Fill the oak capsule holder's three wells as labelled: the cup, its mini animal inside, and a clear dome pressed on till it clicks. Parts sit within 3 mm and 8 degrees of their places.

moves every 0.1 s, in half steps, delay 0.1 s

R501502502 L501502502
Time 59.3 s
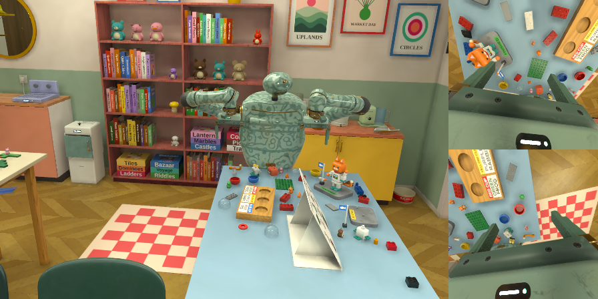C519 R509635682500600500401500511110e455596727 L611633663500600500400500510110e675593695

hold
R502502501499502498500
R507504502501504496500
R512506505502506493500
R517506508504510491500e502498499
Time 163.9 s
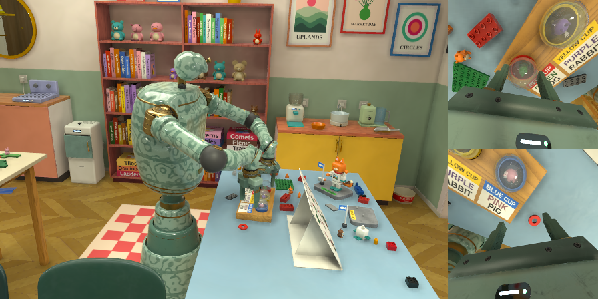C519 R530680596500600500560500420077e493608537 L555689656499600505403500477059e541621723

L500506500
L498506501
L498506501
hold
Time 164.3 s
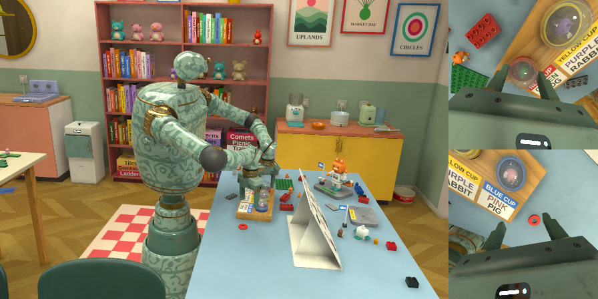C519 R530680596500600500560500420077e493608537 L555690656499600505403500477059e540622723

hold
L500508500
L500512500
L499514502
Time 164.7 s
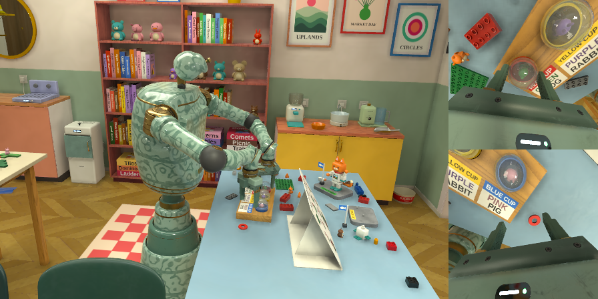C519 R530680596500600500560500420077e493608537 L556690656499600505403500477059e540622723

L499518502
L499522502
L499524502
hold
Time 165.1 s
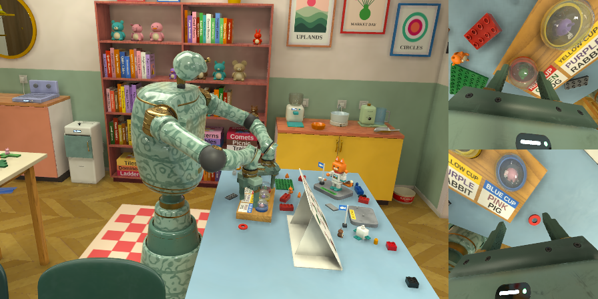C519 R530680596500600500560500420077e493608537 L556691656499600505403500477059e540623722

hold
L499516502
L499510502
L499504502
L499502502500498500518
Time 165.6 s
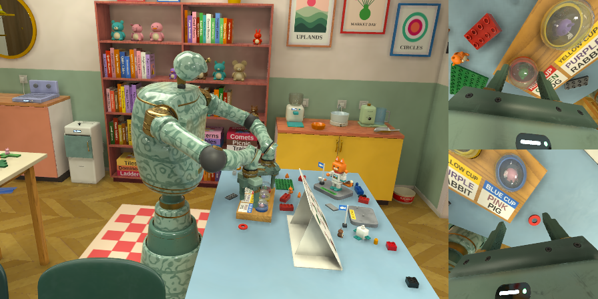C519 R530680596500600500560500420077e493608537 L556691656499600505403500477059e540622723

L498500501
hold
hold
hold
hold
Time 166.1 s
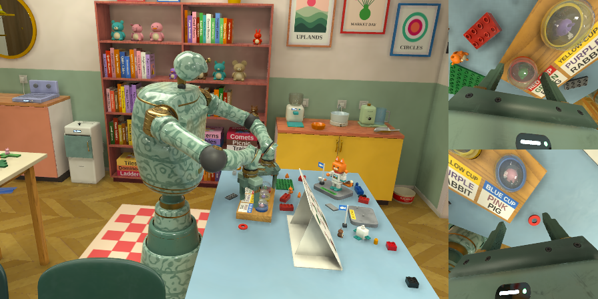C519 R530680596500600500560500420077e493608537 L555691656499600505403500476077e540622723

L499486504
L497470511
L493448527
L492428544
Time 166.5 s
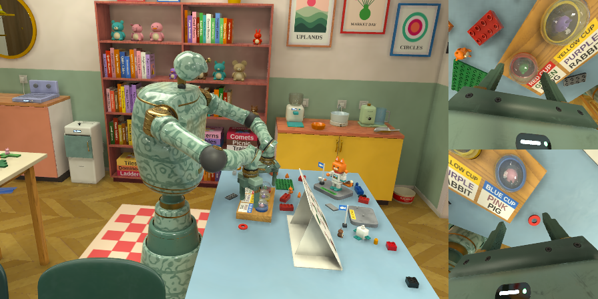C519 R530680596500600500560500420077e493608537 L555686657499600505403500476077e541621724

L487412562
L484406573501500502503
L484412575
L486424567
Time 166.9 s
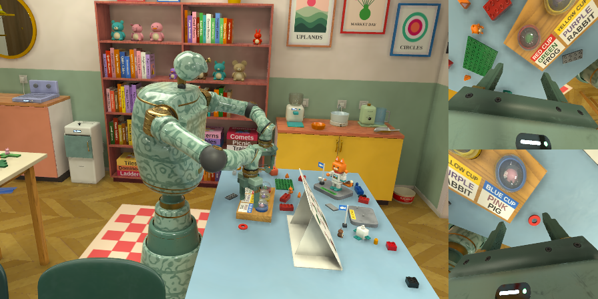C519 R530680596500600500560500420077e493608537 L552666673499600504403500477080e538606742

L489446549
L492466531
L496484514
L499494504
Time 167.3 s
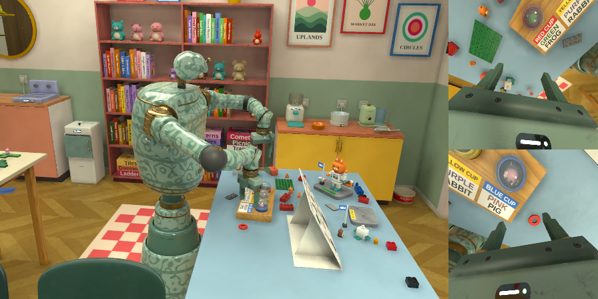C519 R530680596500600500560500420077e493608537 L551658680499600505403500477080e535601748

hold
hold
hold
R493490491500500500503
R488478481
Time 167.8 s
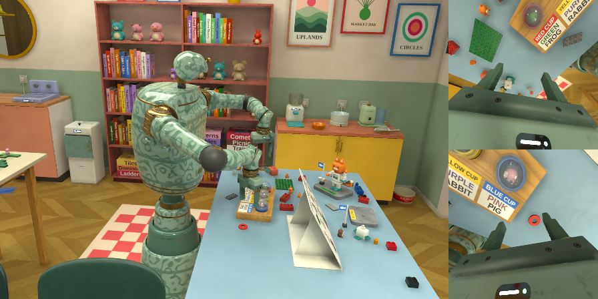C519 R530680596500600500560500420077e492607536 L551658680498600505403500477080e535601748

R479462464
R471448450
R464440442
R464438440
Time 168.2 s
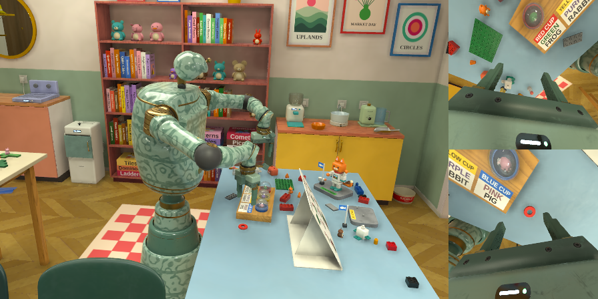C519 R526673589500600500560500420080e487603530 L551658680498600505403499477080e535601748

R467442445
R472450452
R477464465
R485476477
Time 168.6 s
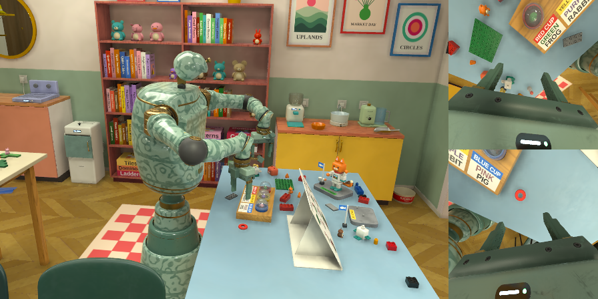C519 R519661577500600500560500420080e476595521 L551658680498600505403499476080e535601748

hold
hold
hold
hold
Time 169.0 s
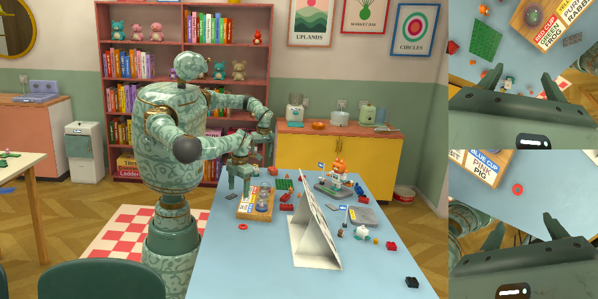C519 R518658574500600500560500420080e472593519 L551658680498600505403500476080e535601748

hold
hold
hold
hold
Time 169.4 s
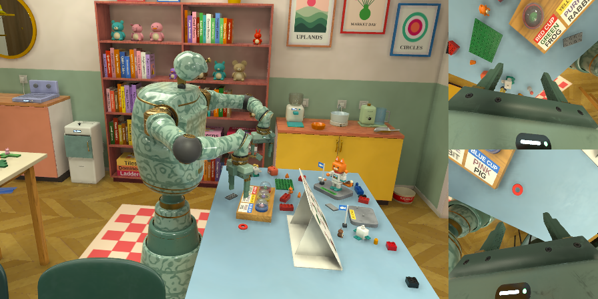C519 R518658574500600500560500420080e472593519 L551658680498600505403500477080e535601748

hold
hold
R498498501
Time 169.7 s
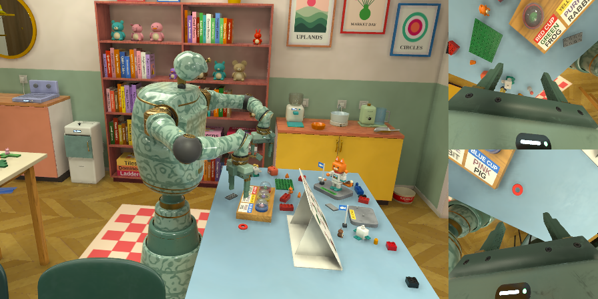C519 R518658574500600500560500420080e473593519 L551658680498600505403500477080e535601748

done
